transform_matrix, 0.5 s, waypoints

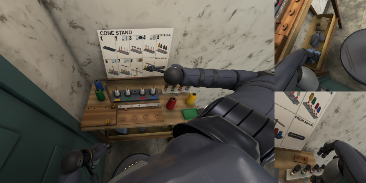R 378 -454 227, 15 -29 -95, 47 -82 32, 56, tips 15 11 125, 24 82 125, 6 82 126, -10 40 66, -21 39 60. L 267 97 -22, -13 25 -96, -34 90 28, 96, tips 15 12 123, 21 -106 124, 4 -106 125, -13 -107 122, -28 -104 102. Base. Head -33 52. Camera 113 -41 661, 52 -33 -79, -54 -84 0
right matrix: 0.872 0.466 0.149 0.378 0.489 -0.823 -0.288 -0.454 -0.012 0.324 -0.946 0.227; gripper: 0.056; thumb: 0.015 0.011 0.125; index: 0.024 0.082 0.125; middle: 0.006 0.082 0.126; ring: -0.010 0.040 0.066; little: -0.021 0.039 0.060
left matrix: -0.933 -0.337 -0.127 0.267 -0.359 0.899 0.250 0.097 0.030 0.279 -0.960 -0.022; gripper: 0.096; thumb: 0.015 0.012 0.123; index: 0.021 -0.106 0.124; middle: 0.004 -0.106 0.125; ring: -0.013 -0.107 0.122; little: -0.028 -0.104 0.102
base: 0.000 0.000 0.000
head: -0.569 0.909

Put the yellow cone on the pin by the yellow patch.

right matrix: 0.929 0.351 0.121 0.265 0.371 -0.872 -0.320 -0.572 -0.007 0.342 -0.940 0.187; gripper: 0.055; middle: 0.006 0.082 0.125; little: -0.021 0.039 0.059
head: -0.566 0.910
